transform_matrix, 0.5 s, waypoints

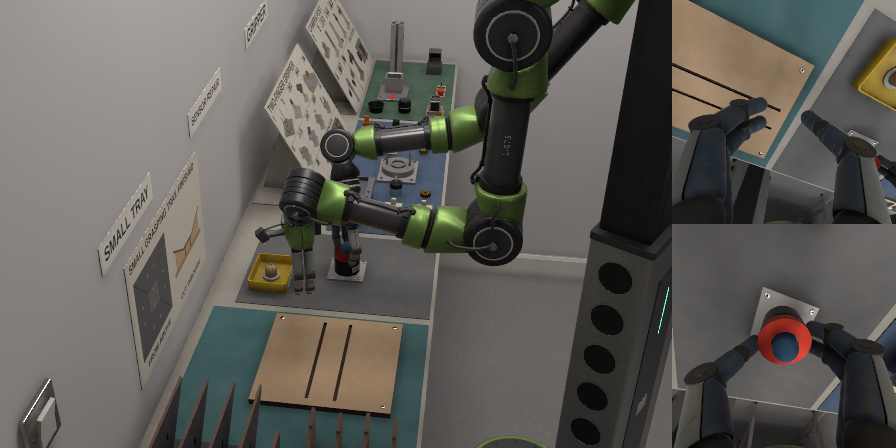R 468 139 55, 5 -4 -100, 83 -56 6, 47, tips 0 -33 145, 12 31 146, -12 31 146. L 419 350 117, -5 4 -100, 75 -65 -7, 37, tips 0 28 146, 12 -26 146, -12 -27 147. Base. Camera -559 1462 1170, 53 -66 -53, -78 -62 0
right matrix: 0.558 0.828 0.048 0.468 0.830 -0.557 -0.041 0.139 -0.008 0.063 -0.998 0.055; gripper: 0.047; thumb: 0.000 -0.033 0.145; index: 0.012 0.031 0.146; middle: -0.012 0.031 0.146
left matrix: 0.654 0.755 -0.053 0.419 0.757 -0.653 0.041 0.350 -0.003 -0.067 -0.998 0.117; gripper: 0.037; thumb: 0.000 0.028 0.146; index: 0.012 -0.026 0.146; middle: -0.012 -0.027 0.147
base: 0.000 0.000 0.000

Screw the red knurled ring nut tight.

right matrix: 0.932 -0.361 -0.021 0.468 -0.362 -0.931 -0.046 0.140 -0.003 0.051 -0.999 0.056; gripper: 0.033; thumb: 0.000 -0.016 0.141; index: 0.012 0.018 0.143; middle: -0.012 0.018 0.143
left matrix: 0.654 0.755 -0.053 0.419 0.756 -0.653 0.042 0.350 -0.002 -0.068 -0.998 0.117
